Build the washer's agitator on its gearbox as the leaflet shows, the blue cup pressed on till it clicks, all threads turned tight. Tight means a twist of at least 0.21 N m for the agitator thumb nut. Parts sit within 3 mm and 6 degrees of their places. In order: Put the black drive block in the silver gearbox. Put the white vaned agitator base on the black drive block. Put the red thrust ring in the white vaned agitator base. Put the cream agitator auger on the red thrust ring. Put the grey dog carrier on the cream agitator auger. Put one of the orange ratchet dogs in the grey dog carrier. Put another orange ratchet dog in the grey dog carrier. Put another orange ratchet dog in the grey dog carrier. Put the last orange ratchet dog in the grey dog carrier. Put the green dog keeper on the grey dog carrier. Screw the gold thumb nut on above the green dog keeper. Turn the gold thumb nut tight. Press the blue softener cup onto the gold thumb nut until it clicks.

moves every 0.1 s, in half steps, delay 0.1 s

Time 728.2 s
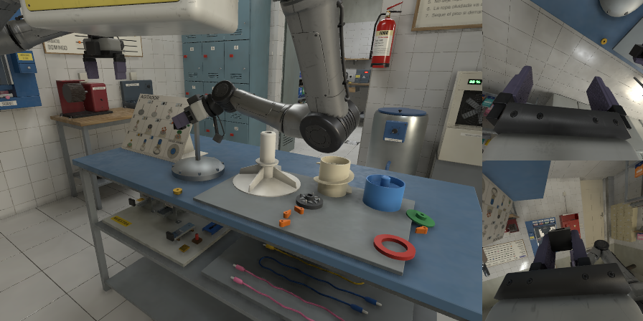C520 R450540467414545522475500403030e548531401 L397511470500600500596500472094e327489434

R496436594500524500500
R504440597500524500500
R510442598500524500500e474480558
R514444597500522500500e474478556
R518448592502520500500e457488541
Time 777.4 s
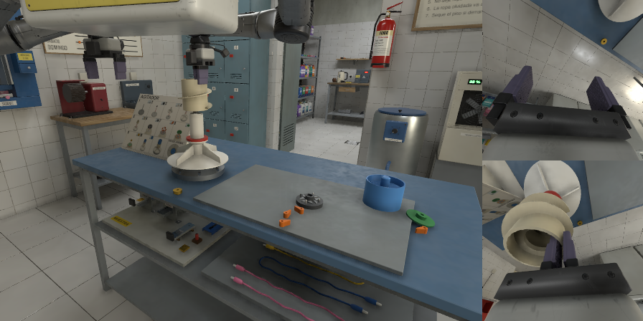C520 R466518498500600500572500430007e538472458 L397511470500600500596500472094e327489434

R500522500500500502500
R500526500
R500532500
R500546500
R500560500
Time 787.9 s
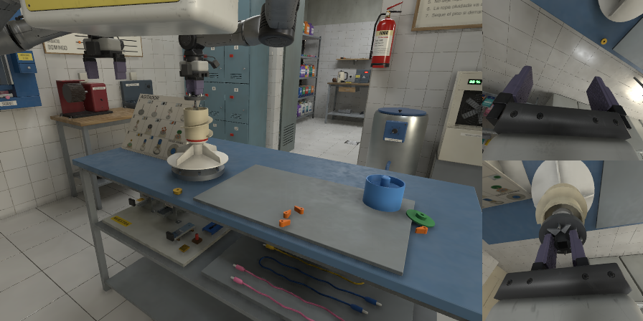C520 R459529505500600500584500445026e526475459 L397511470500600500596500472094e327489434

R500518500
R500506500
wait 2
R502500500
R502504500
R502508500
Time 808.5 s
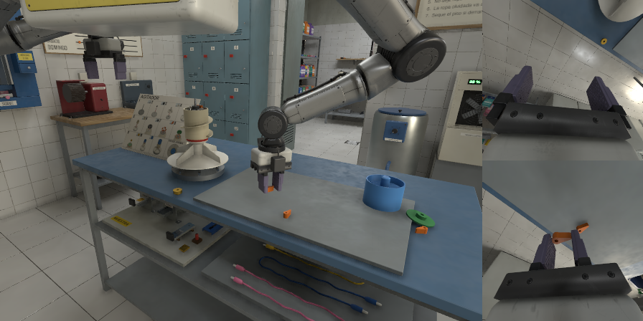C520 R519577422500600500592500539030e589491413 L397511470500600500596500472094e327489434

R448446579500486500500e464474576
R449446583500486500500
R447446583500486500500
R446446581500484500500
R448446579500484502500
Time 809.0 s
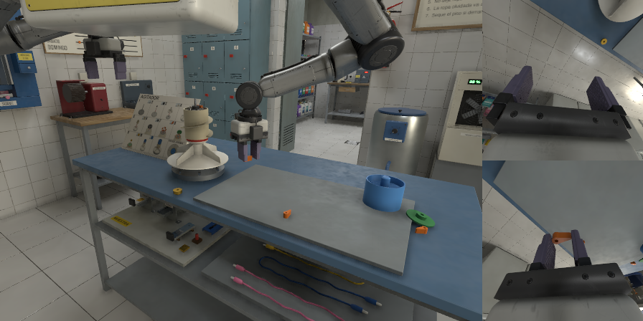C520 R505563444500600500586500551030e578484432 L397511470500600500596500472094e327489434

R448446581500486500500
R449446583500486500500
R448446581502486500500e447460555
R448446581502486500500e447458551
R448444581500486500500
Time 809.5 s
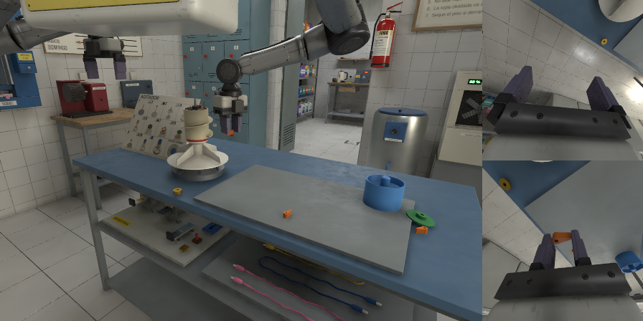C520 R491548466501600500578499563030e564474447 L397511470500600500596500472094e327489434

R448446581500486500500
R448446581500486502500
R448446581500486500500
R450448579500486500500
R454452570502486500500
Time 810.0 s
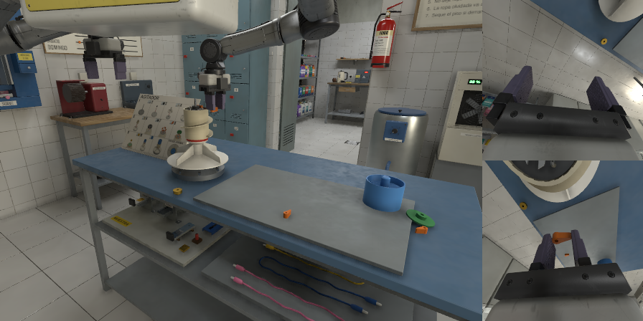C520 R477533488500600500569500572030e547466457 L397511470500600500596500472094e327489434

R461462560502488500500
R469484549500492500500
R476506537500494502500
R486524521e472508505
R496528509502498500500
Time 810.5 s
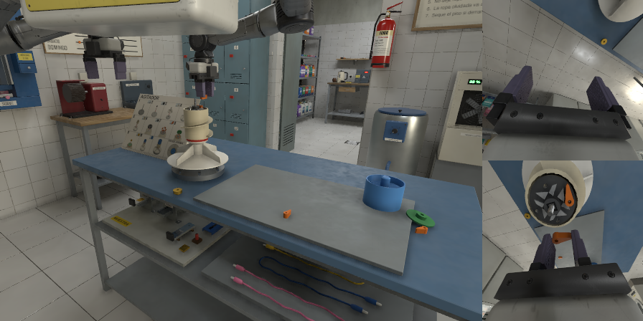C520 R468528501500600500562500578030e536465460 L397511470500600500596500472094e327489434

R500518502
hold
hold
hold
R500502500
R500506500
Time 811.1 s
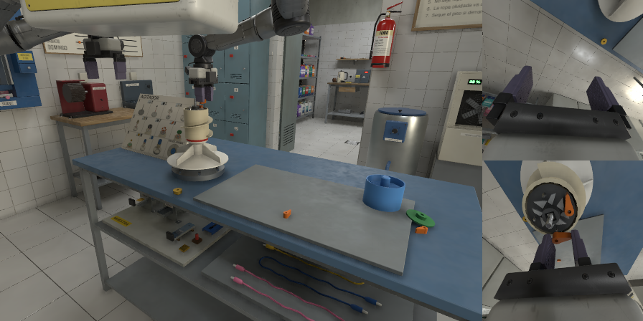C520 R468532502500600501562500579030e535466460 L397511470500600500596500472094e327489434

R500508498500502500500
R500510498
R500510500
R500510500
R500510500500502498500
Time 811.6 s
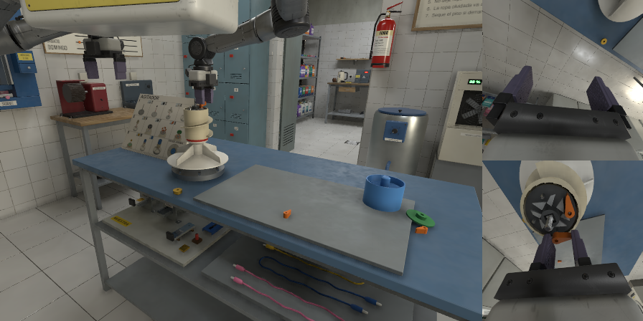C520 R468534502500600501563500578030e535468460 L397511470500600500596500472094e327489434

R500510500
R500510500500500500500
R500510500
R500510500
R498508500
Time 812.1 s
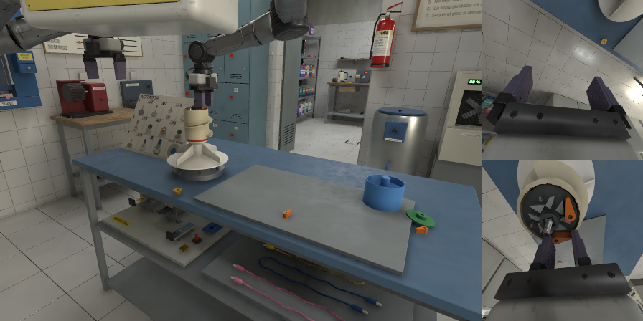C520 R468537502501600500563499578030e534469460 L397511470500600500596500472094e327489434

R500508500
R500506500
R500502500500500500506
hold
hold
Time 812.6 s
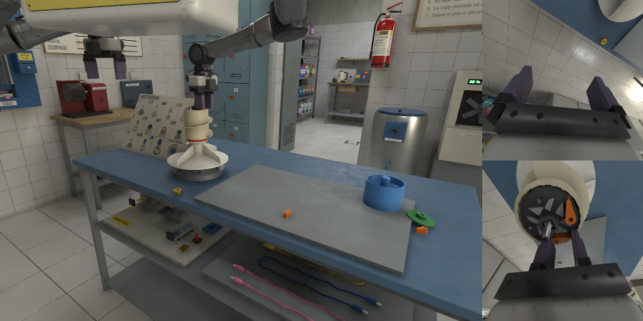C520 R468538502501600500563499578030e534470459 L397511470500600500596500472094e327489434

hold
hold
hold
R500484500
R500468498
R503456495
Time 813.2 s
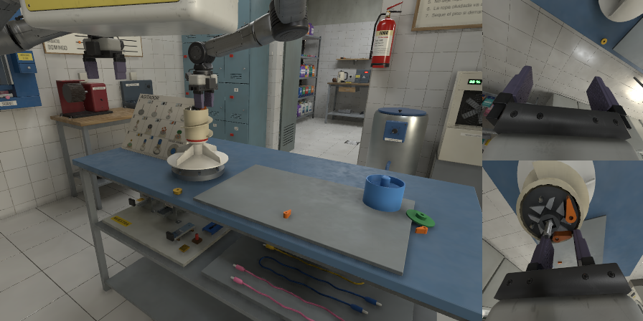C520 R467535501501600500563499578036e534468460 L397511470500600500596500472094e327489434

R510456490
R520476478
R528502464500502500505
R531520460e542502488
R531526460e539502489
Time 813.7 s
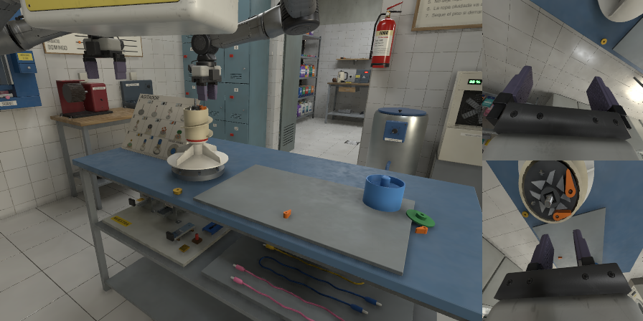C520 R473531495501600501564499577036e543465458 L397511470500600500596500472094e327489434

R533528459e544510484
R540532452e545516481
R548542440
R554550431498502500500
R557550426
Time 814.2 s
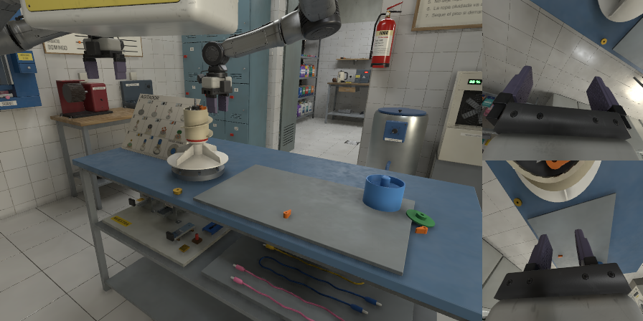C520 R484541480501600500564499577041e557470452 L397511470500600500596500472094e327489434

R557550426500502500500
R557550426
R557552426e557524455
R558550428500502500500e552522453
R558552428e552524450
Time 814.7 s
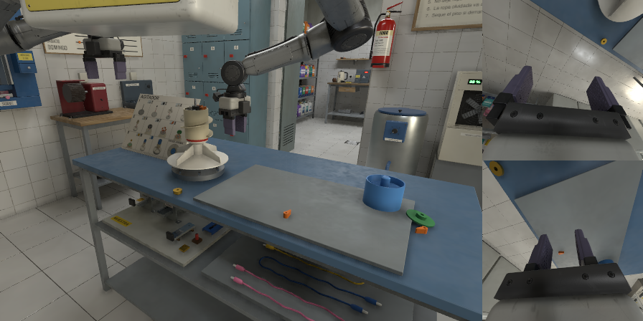C520 R500555460500600501565499576041e573477440 L397511470500600500596500472094e327489434

R557552426e551524446
R557550426498502500500e548522444
R557550426e546522440
R560550428e545518438
R559552426e543518435
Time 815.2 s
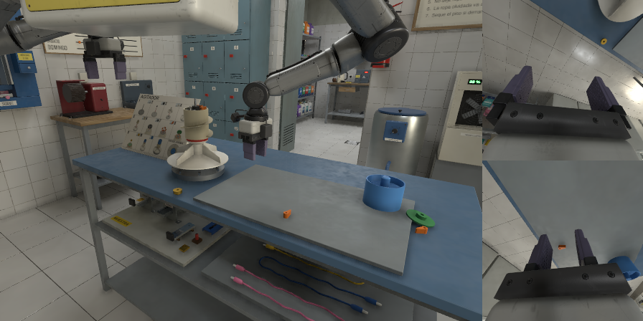C520 R516569440500600500566500575041e585483424 L397511470500600500596500472094e327489434

R557552426500502500500e538518434
R557550426e536514434
R558550428e534514431
R553546435500502500500e530520421
R544540443e525518426
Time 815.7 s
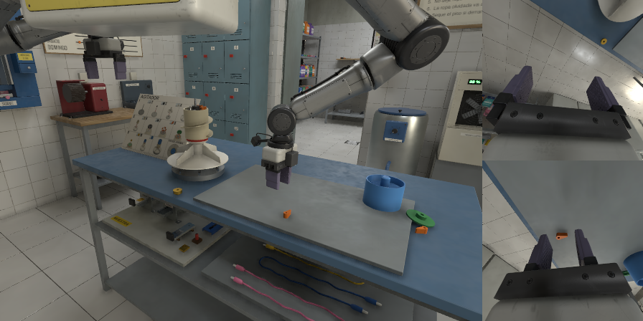C520 R531582421500600500567500574041e595488405 L397511470500600500596500472094e327489434

R533528457
R521518474
R512508490
hold
hold
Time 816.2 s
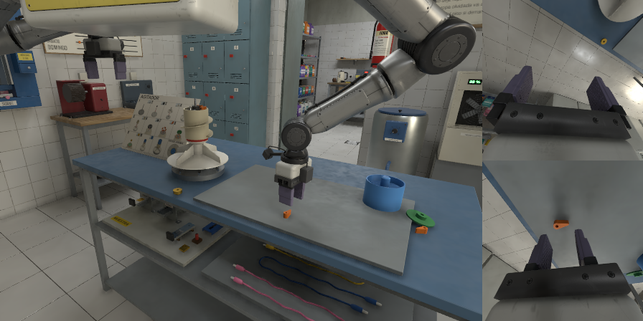C520 R536586414500600500567500574041e598489398 L397511470500600500596500472094e327489434

hold
R498512500
R498524500
R496536499
R498542500
R498538500
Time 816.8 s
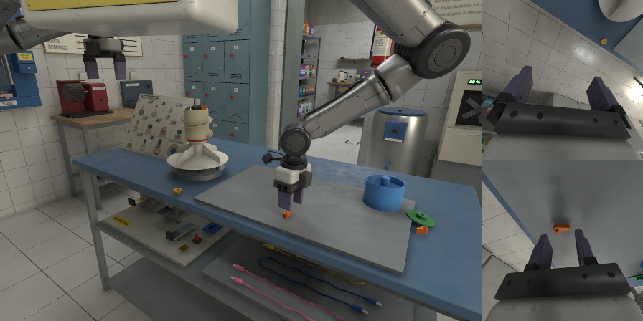C520 R536592414500600500567500574041e595493399 L397511470500600500596500472094e327489434

R500526500
R500512500
hold
hold
R500500500500498500487
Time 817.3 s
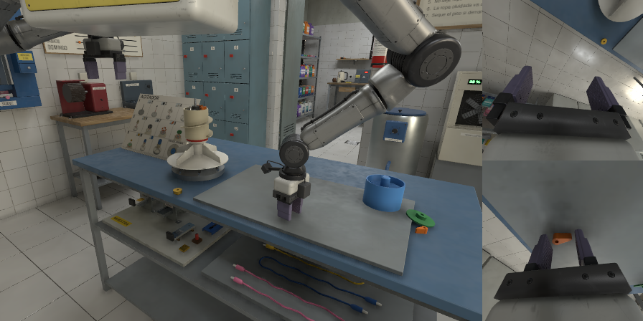C520 R536597414500600500567500574041e593495399 L397511470500600500596500472094e327489434

hold
hold
hold
hold
hold
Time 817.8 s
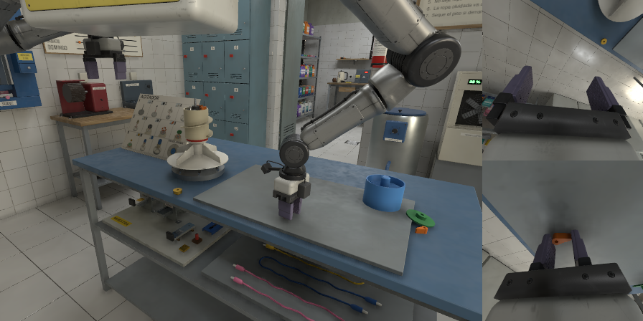C520 R536597414500600500567500575030e593495399 L397511470500600500596500472094e327489434

hold
R500500500500500500497
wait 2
R500484502500502500500
R499468506
R496456523500508500500
R491454540498514500500e504476524
R488456555500518500500
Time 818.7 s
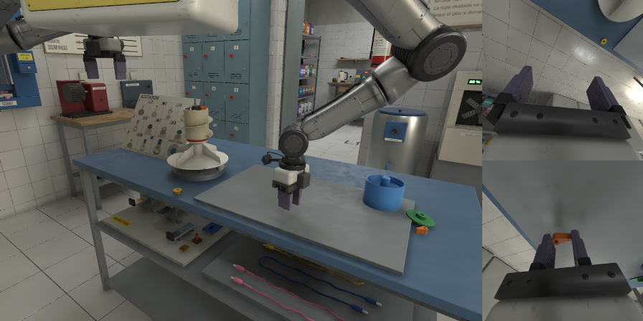C520 R535589419500600500571500571030e595491401 L397511470500600500596500472094e327489434

R486458564500520500500
R483456570500524500500
R481452581500528500500
R476448590500530500500
R472448591500532500500e480482555
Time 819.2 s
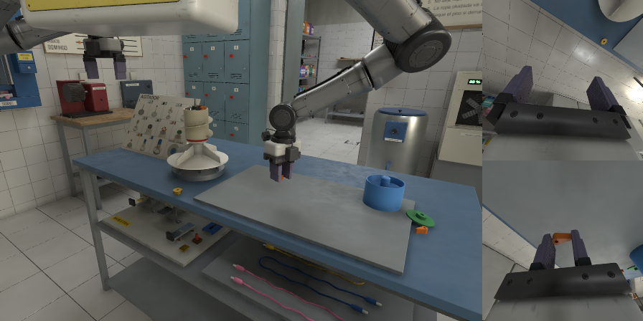C520 R530576439500600500585500552030e593487410 L397511470500600500596500472094e327489434

R466446588500532500500
R461444587500534500500
R456444582500534500500
R450446579500534500500
R445444576500532500500
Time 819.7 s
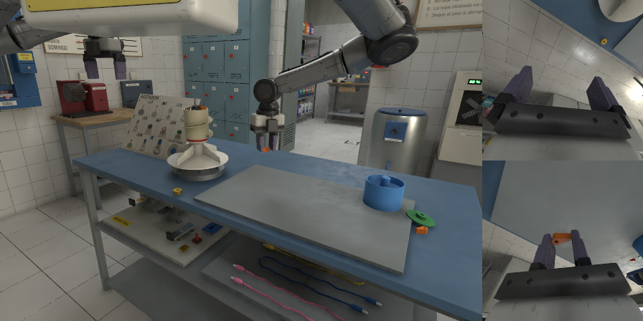C520 R519561462500600500597500523030e585484425 L397511470500600500596500472094e327489435

R440444570500532500500e452488558
R435444565500534500500e448486559
R430444562500534500500e443488556
R425444557500532500500e439488554
R423444553502532500500
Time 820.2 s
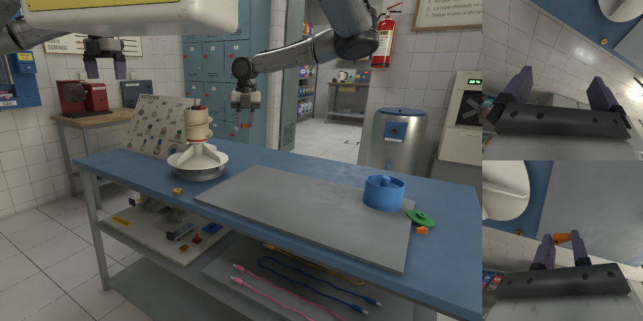C520 R501546480500600499600500492030e570480441 L397511470500600500596500472094e327489434

R420444550502532500500
R419444544500532500500
R416446538500532500500
R413448535500532502500e422480541
R410450531500532502500
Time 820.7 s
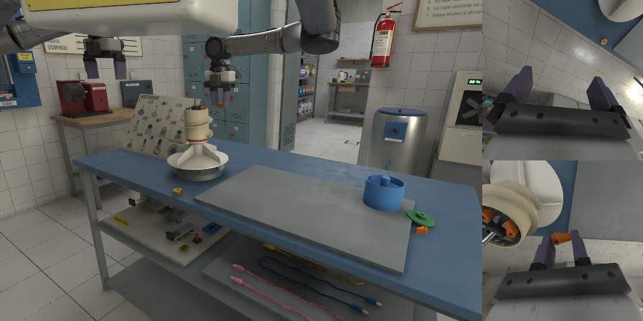C520 R478531491500600500593500462030e550477453 L397511470500600500596500472094e327489434

R413456525500530500500
R418470518500528500500
R425486514502526500500
R443512511502520500500
R460532505500512500500
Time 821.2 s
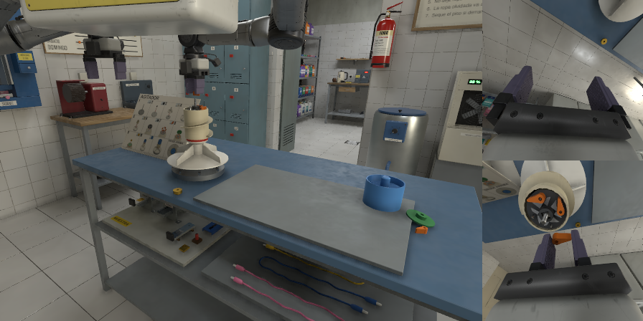C520 R458525496500600500580500440030e530476458 L396511470500600500596500472094e327489434

R482538501500506500500
R492534500
R500520502
R500506500
hold
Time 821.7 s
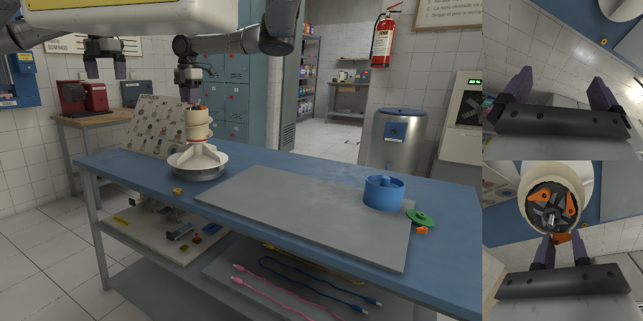C520 R455532497500600500579500438030e527479458 L397511470500600500596500472094e327489434

hold
R500502500
R502506500
R502510500
R502510500500502498500
R502510500
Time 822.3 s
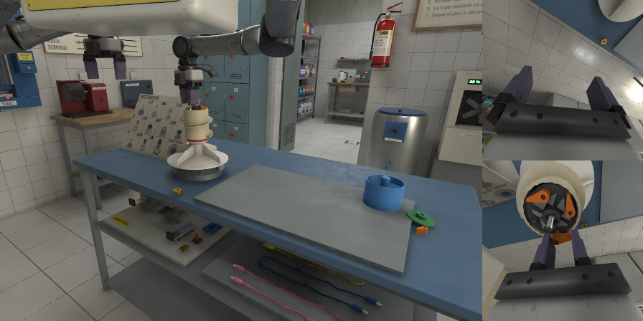C520 R455534496501600500578499438030e526480457 L397511470500600500596500472094e327489434

R500510500e502498500
R500510500
R500508500
R500510500
R500510500
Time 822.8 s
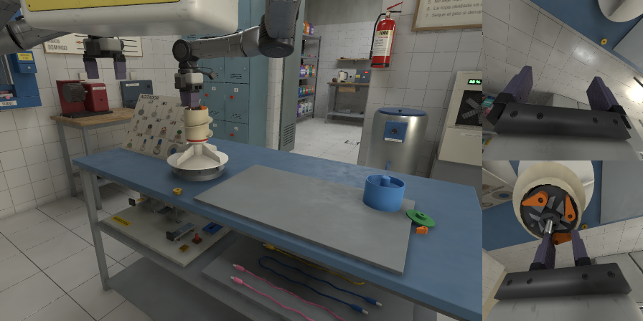C520 R455536496501600500578499438030e526481457 L397511470500600500596500472094e327489434

R500508500
R500508500
R500506500
R500504500
R500502500500500500506
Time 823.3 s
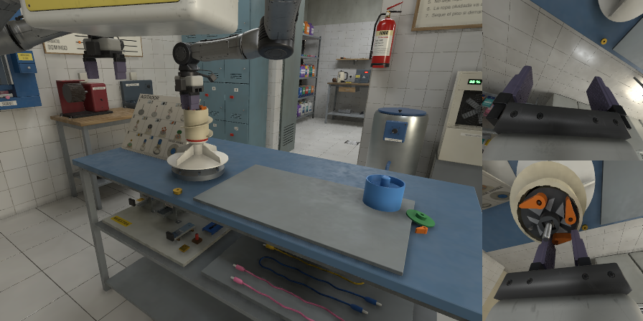C520 R455538496501600500578499438030e526482457 L397511470500600500596500472094e327489434

hold
hold
hold
hold
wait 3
R500484500
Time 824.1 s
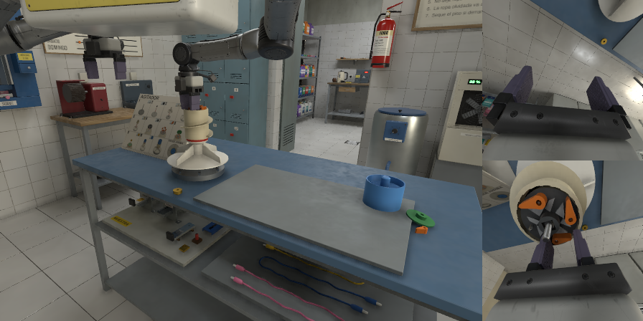C520 R455538496501600500578499438036e526482457 L397511470500600500596500472094e327489434

R502466500
R507450497500498500500
R515446491500494500500
R531458482500490500500
R548476475500486500486e558484495
